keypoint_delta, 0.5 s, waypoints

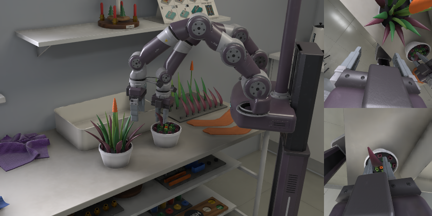R 15 763 1672, -3 100 1, -90 -3 43, 28. L -84 638 1458, 0 100 0, 20 0 98, 94. Base. Camera 922, 1 39 92, 100 -2 0

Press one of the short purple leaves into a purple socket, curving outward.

R492523502474500512525502489 L500500500500500500500500500 B500500500
